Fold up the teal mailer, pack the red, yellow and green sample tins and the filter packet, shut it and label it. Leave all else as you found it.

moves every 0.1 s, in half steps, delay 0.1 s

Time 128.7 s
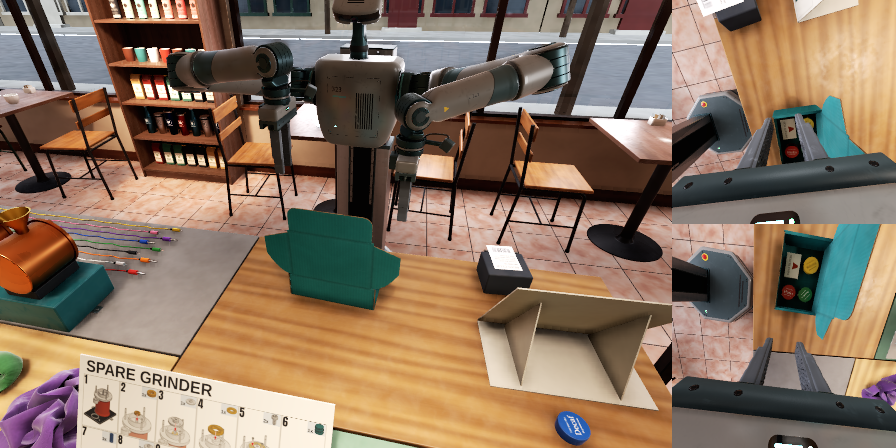C533 R461600473500600500473500404040e393547521 L540623450500600499473499404039e619539477

hold
hold
hold
R494518487 L491494474
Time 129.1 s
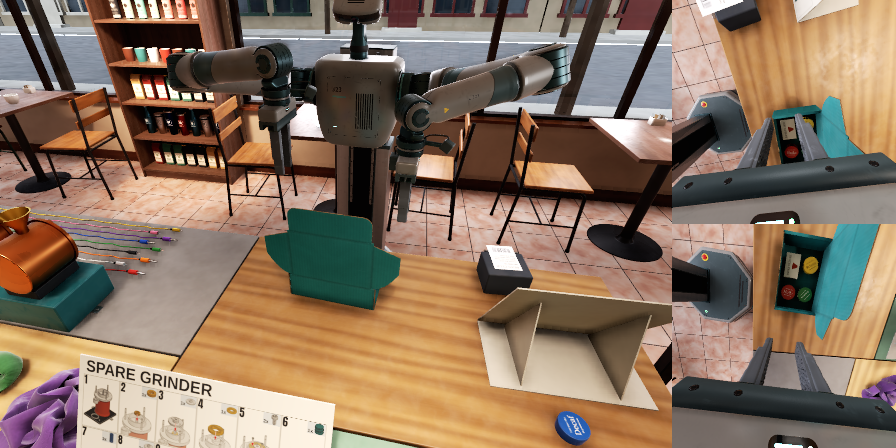C533 R461600472500600500473500404040e393547521 L540624450500600499473499404039e619539477

R487542468 L479492439
R478574442500502500500 L465492396500502500500e435512466
R471592425 L454494372500502500503e415512462
R468596409 L453498376500502500500
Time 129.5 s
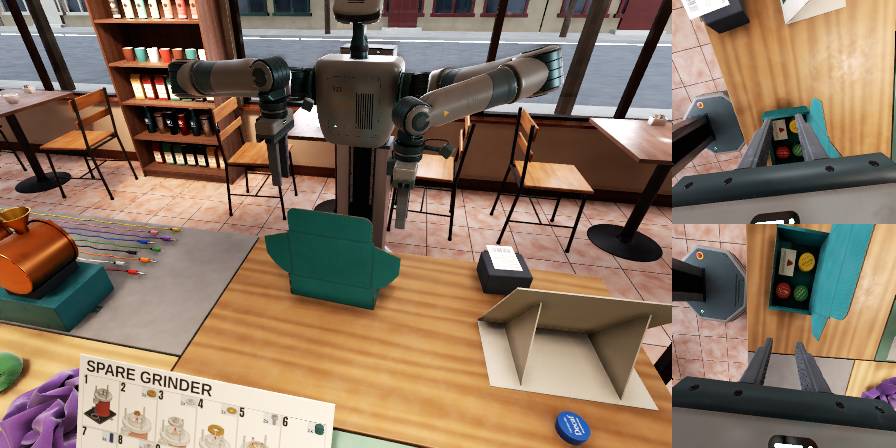C533 R459608466500600501472501404040e393551519 L536623438500600500472500404042e614540474

R471586402498502501504 L460500401
R476558405 L475502441
R484532419
R490510449 L498498494
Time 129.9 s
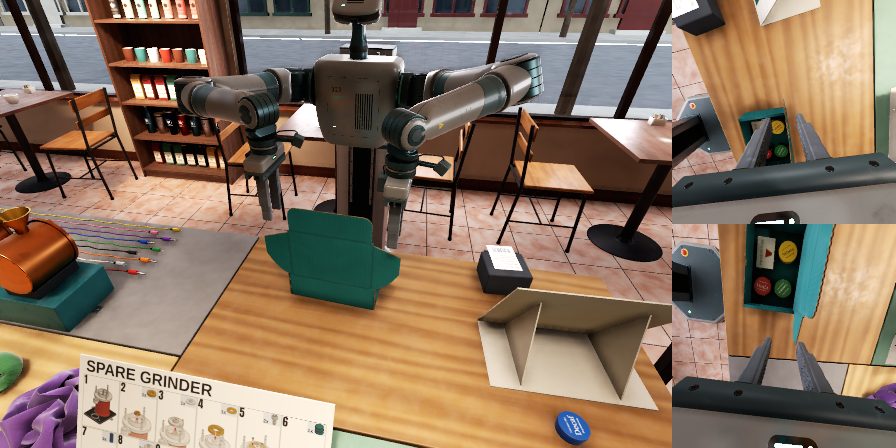C533 R454622449500600501471501404044e398560514 L530623421501600501472501404042e601542469

R497500476
hold
hold
hold
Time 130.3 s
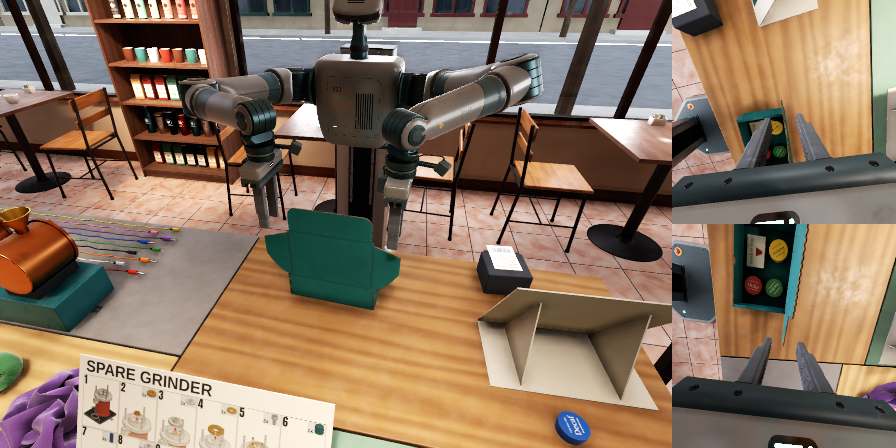C533 R453623444500600501471500404044e401562512 L530623421500600500471500404042e600543469

R500524500498502499500 L499524504500496500500
R499550498498504499500 L499548504501492502500
R500572500 L500570506e492536488
R500574500500502500495 L501574504500496500497e493534490
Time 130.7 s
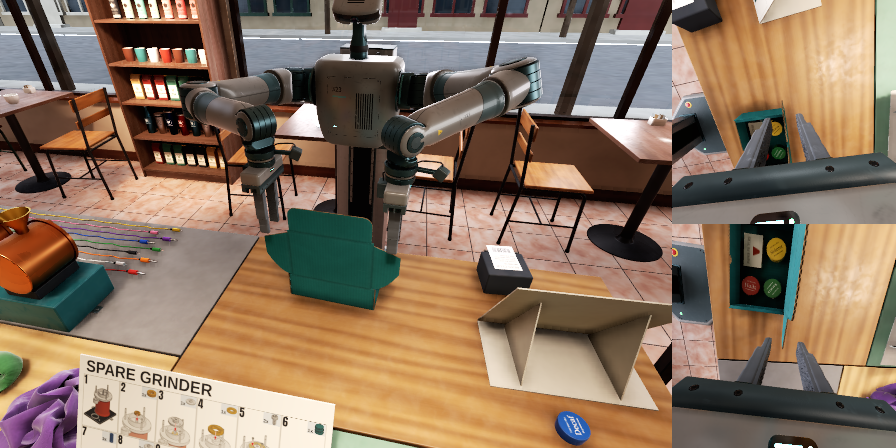C533 R453628444500600500470500405044e401564512 L530628421500600500474500403042e600545468

R501558504 L501558504
R499538504500500500460 L501538504500500500460
R499518504498500499461 L499518504
hold
